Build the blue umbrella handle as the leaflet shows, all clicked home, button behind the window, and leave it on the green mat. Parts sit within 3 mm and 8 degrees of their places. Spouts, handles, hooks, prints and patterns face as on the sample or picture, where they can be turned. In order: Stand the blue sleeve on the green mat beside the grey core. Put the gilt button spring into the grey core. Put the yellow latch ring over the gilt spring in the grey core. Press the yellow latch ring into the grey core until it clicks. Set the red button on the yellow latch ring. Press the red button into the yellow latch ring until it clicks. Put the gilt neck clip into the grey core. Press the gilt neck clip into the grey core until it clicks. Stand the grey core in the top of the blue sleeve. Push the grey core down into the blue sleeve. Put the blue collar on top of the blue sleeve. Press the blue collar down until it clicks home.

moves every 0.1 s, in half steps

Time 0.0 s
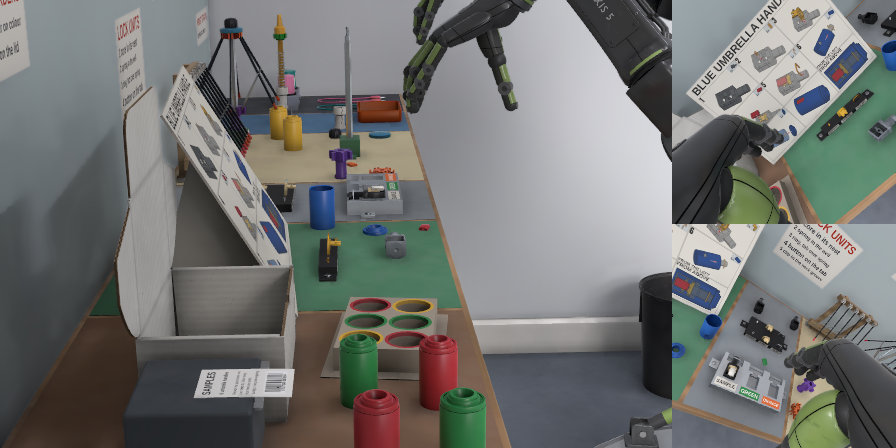C516 R547552694501600500401501517096t515488623i521606624m504606625r487607622l472604602e592519763 L538559595501600500599499483096t515512623i521394624m504394625r487393622l472396602e604563556

R502498501 L502498501
Rm500498500
Ri498500500m500481499r500489501l500498501
R503498503i496500500m500456485r500458494l502476507 L503496503
Ri495500500m502445462r502437467l506446496
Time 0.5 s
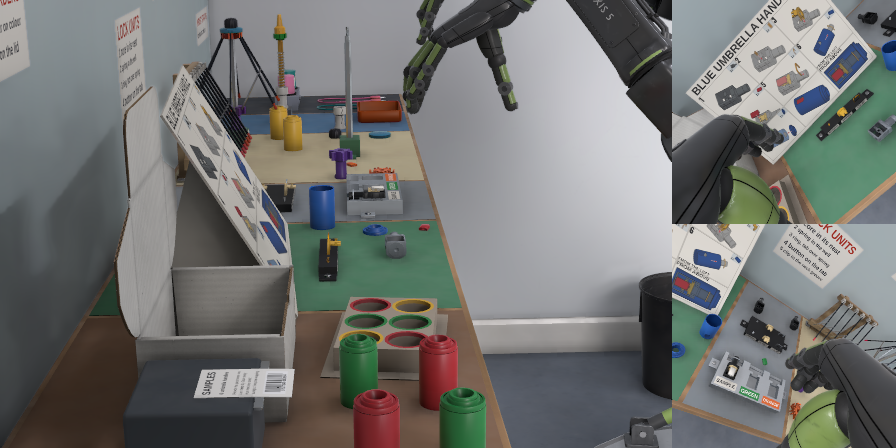C516 R547552694501600500401501517086t515488623i518605624m504572617r487577620l473589608e592519763 L538559595501600500599499483096t515512623i521394624m504394625r487393622l472396602e604563556

Rm502459456r503450448l507439468
Ri498500500m502483469r502477457l505462455
Rl501489465
Rm500499494l500500486
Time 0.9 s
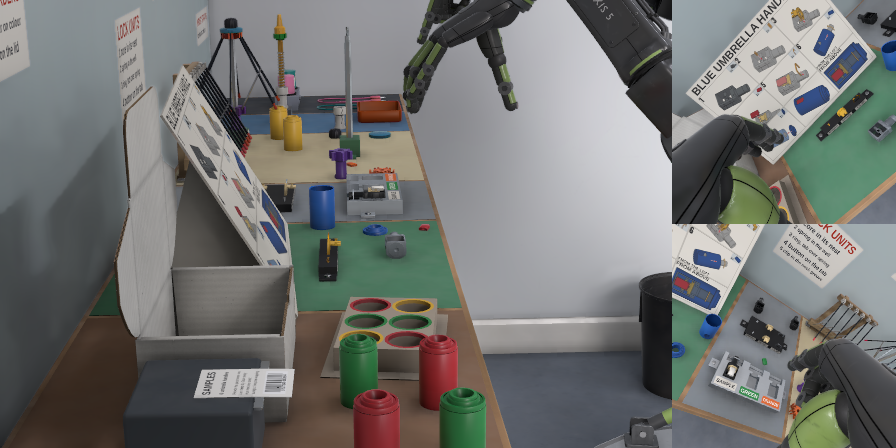C516 R547552694501600500401501517072t515488623i516605624m506544578r490539571l478538564e592519763 L538559595501600500599499483096t515512623i521394624m504394625r487393622l472396602e603563556

Rm500500496r500500498l500502495
Rm500500497r500500498l500501497
Rr500500498 Li501500500r500511501l500502501
Rr500500498 Li502500500m501500500r500542494l502524507
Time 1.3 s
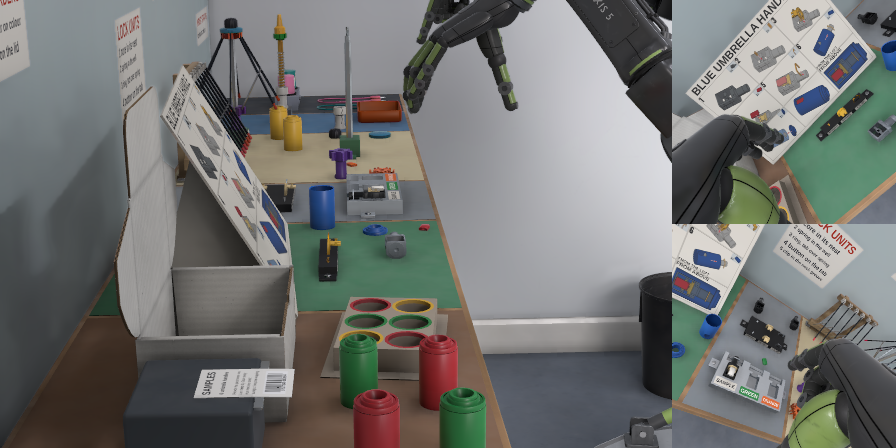C516 R547552694501600500401501517072t515488623i515605624m506544575r490539568l478539561e592519763 L538559595501600500599499483096t515512623i522395624m504394625r487401622l472398603e603563556

Rl501500499 Li502500500m502500500r502563467l506554496
Rr500500498 Lr503551448l507561468
Rr500501499 Lr502523457l505538455
Rr500501499 Ll501511465
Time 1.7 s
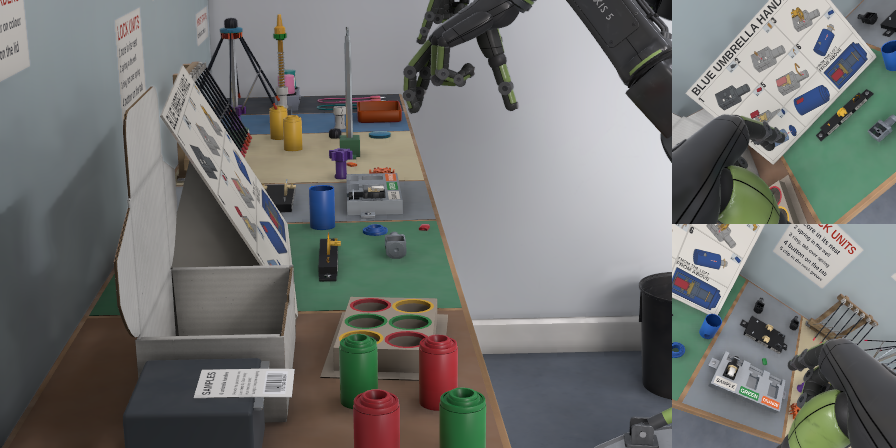C516 R547552694501600500401501517072t515488623i515605624m506544575r490540567l479539560e592519763 L538559595501600500599499483096t515512623i523394624m506394625r490461572l479462570e603563556

Ll500500486
Rt500501500i500499500 Lt500499500i501501500m500501500r500499495l500499494
R508504514500496500500t500512501i500489501 Lt500488501i500515501m500512500
R515516534500490500500t500512501i500488501 Li500515501
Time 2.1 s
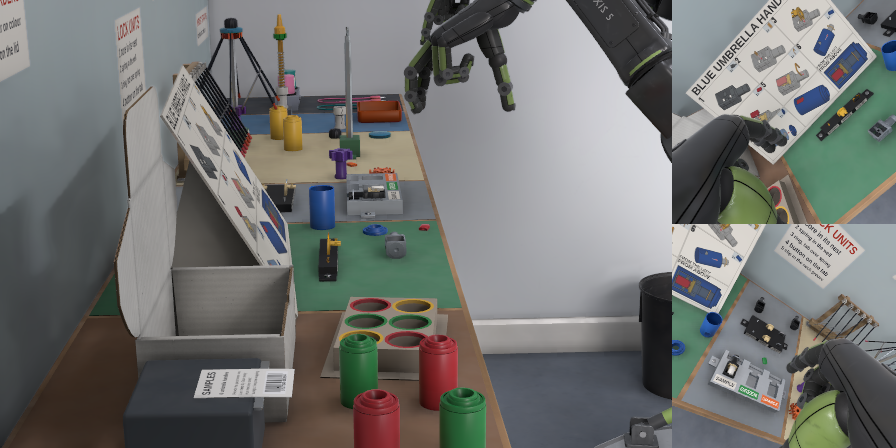C516 R547553696501600500401501514061t515495624i516598625m506544575r490540566l479539560e593520764 L538559595501600500599499483088t515505624i523404626m506401625r490460567l478461560e603563556

R524526556499484502500t500513499i500485495 Lt500486501i500513500m500512500
R530534573499478502500t500511493i500486487 Lt500488500i500511500m500512500
R531538582500474500500t500513486i500486484 Lt500487500i500512500m500512500
R531540582500474500500t501511484i501490488 Lt500488500i500512500m500512500
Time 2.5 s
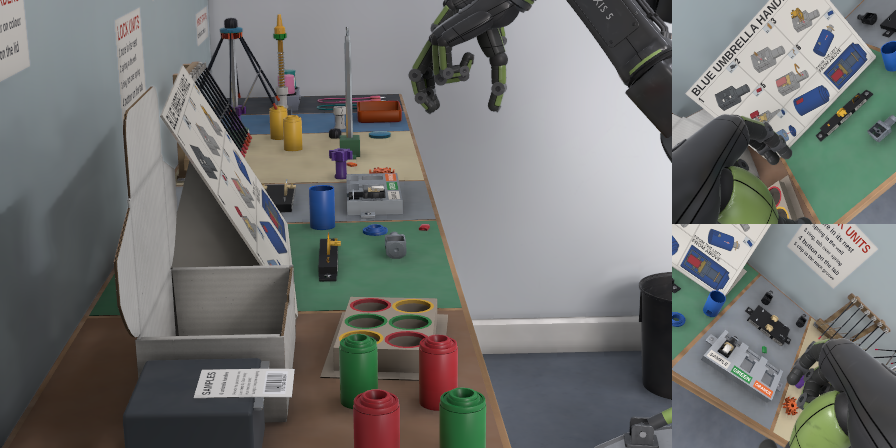C516 R553561712500600500400500497034t516512614i516578611m506544575r490540566l479539560e601528782 L538559596501600500599499483057t515490624i523419625m506416625r490460566l478461560e603563556

R533540581500476500500t501510489i500497495 Lt500489500i500512500m500512500
R533540581500476500500t500505495i500497499 Lt500490500i500511500m500512500
R531540580500476500500 Lt500491500i500505500m500510500
R531540580500478500500t500502499i500498499m500500499r500500499 Lt500498500i500503500m500505500
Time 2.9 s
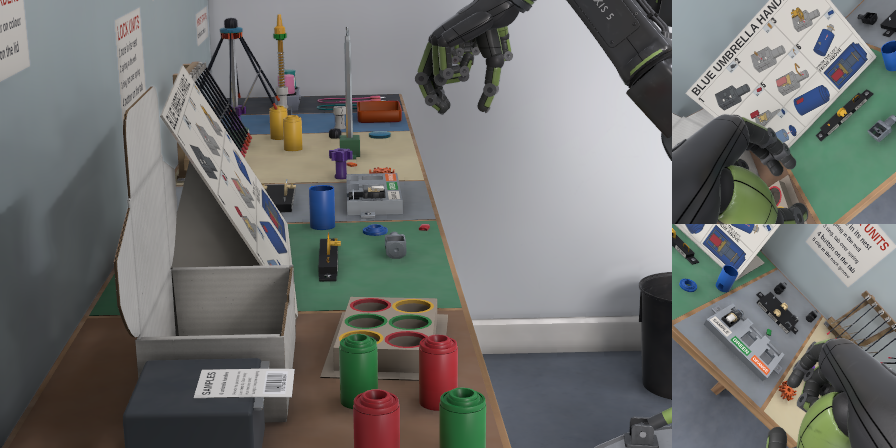C516 R560570730500600500402500479026t516518607i516574608m506544575r490540566l479539560e619538799 L538559595501600500599499483032t515478624i523430625m506430625r490460566l478461560e604563556

R527536568500484500500t501505499i501496499m500500497r500500497l500500498 Lt500497500m500503500
R521528551t500501500i500500499m500499500r500500499l500499500 Li500502500l501500499
R514518531500498500500i500501500m500500501r500500501 Lt501489498i500506499m500506498r500500498l501500498
Rl500500501 Lt500495499i500502499m500503499r500500499l500500499
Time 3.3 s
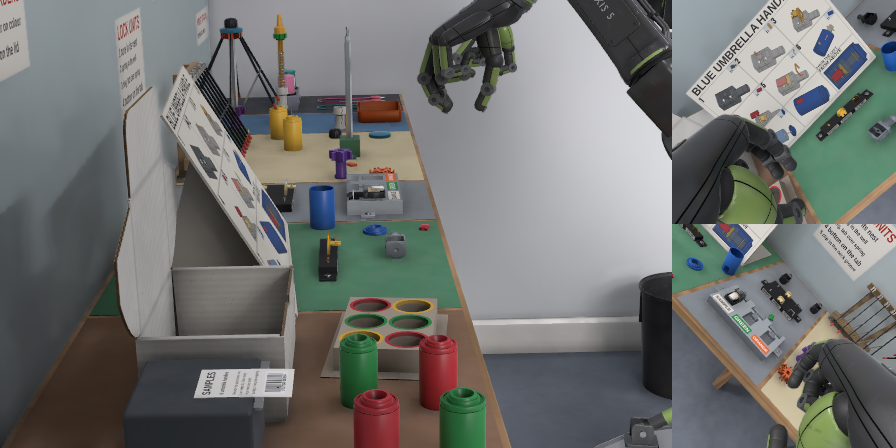C516 R563576740499600499404499473024t516520606i517574607m506543574r490540566l479539559e633543806 L538559596501600500599499483022t516472624i523435625m506434624r490460565l479461559e604563556

Rt500499500 Lt499500500i500499500m501499500r500500501
Lt499504501r500500501l500500501
hold
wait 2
R501496503 L504496501
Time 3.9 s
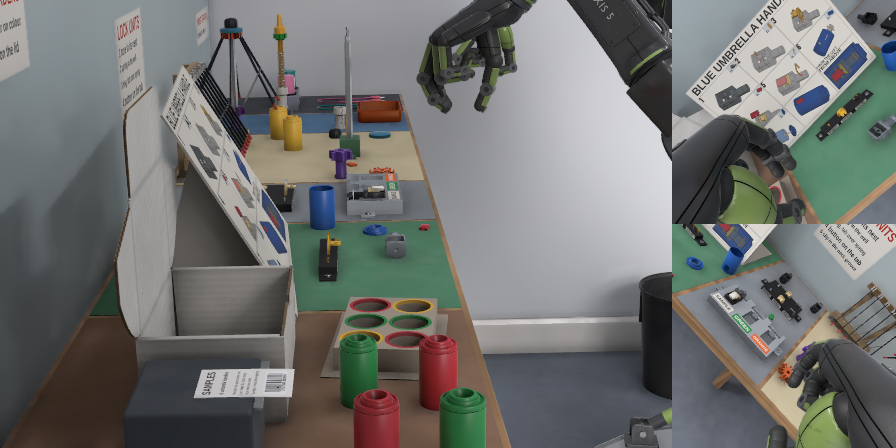C516 R563576740500600500404500473024t516520606i517574607m506544574r490540566l478539560e633544806 L538559596501600500599499483027t515474624i523432625m507432625r490460566l478461560e604563556

hold
L502496501
hold
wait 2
L500498504
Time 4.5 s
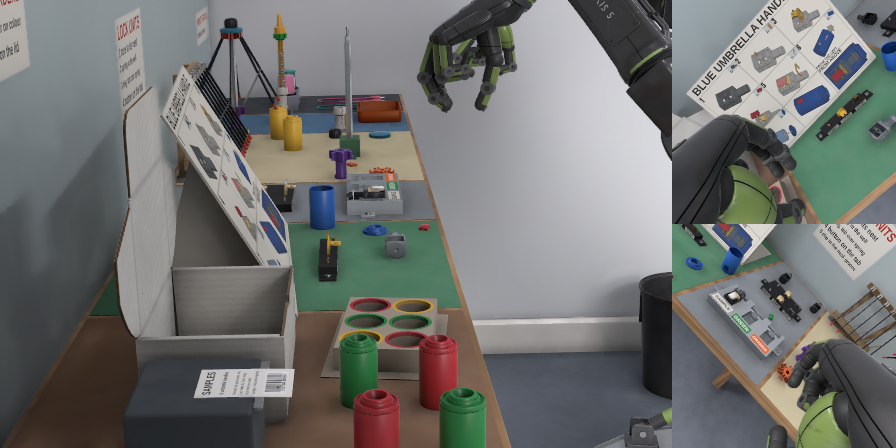C516 R563575740500600500404500473024t516520606i517574607m506544574r490540566l478539560e633543806 L538559596501600500599499483027t515474624i523432625m507432625r490460566l478461560e603563556

L499498515499502502500e497500501
L496500526499506502500e496494500
L494502538499510504500e493490502
L494502549500512504500e490492505
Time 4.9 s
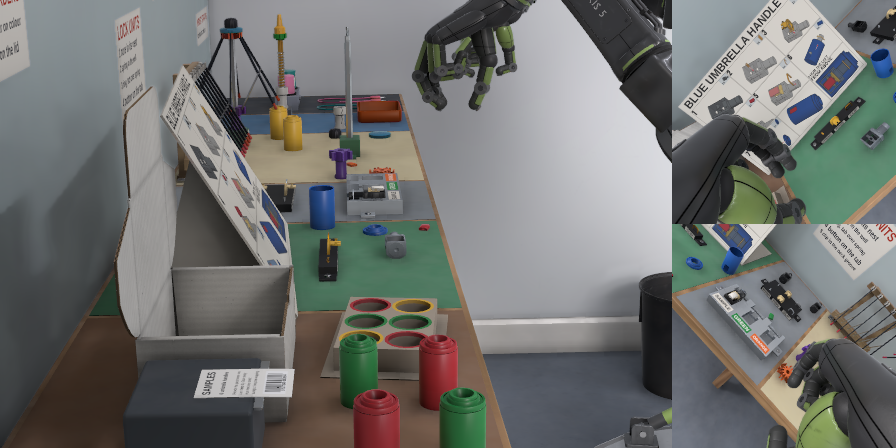C516 R563575740500600500404500473024t516520606i517574607m506544574r490540566l478539560e633544806 L537560602499600499597501478027t515474624i523432625m507432625r490460566l478461560e602562557

R502498501 L497504559500512504500e487488506
L498508568500514504500e485484507
L500510573500516504500e485480507
L503512576500518504500e485476507
